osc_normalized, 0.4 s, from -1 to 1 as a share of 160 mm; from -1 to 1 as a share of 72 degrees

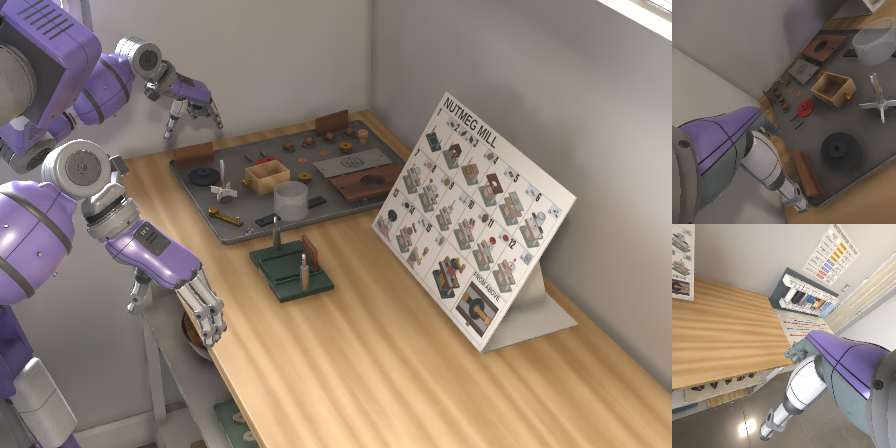R 457 -154 312, 0 0 -100, 100 0 0, 96, tips 15 -12 123, 21 106 124, 4 106 125, -13 107 122. L 35 679 94, -14 15 -98, -71 -70 0, 68, tips 15 9 124, 15 -103 124, 6 -44 74, -10 -40 66. Base. Camera 1023 -1071 1120, -30 79 -54, 93 36 0

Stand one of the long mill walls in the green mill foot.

[0.000, 0.000, 0.000, 0.000, 0.000, 0.000, -1.00, 0.000, 0.000, 0.000, 0.000, 0.000, 0.000, 0.000, 0.000, 0.000, 0.000, 0.000, 0.000, -0.038, 0.032, -0.186, 0.000, 0.000, 0.007, -0.38, 0.000, -0.013, 0.003, -0.002, 0.011, -0.002, 0.000, 0.000, 0.000, 0.000, 0.000, 0.000, 0.000, 0.000, 0.000]
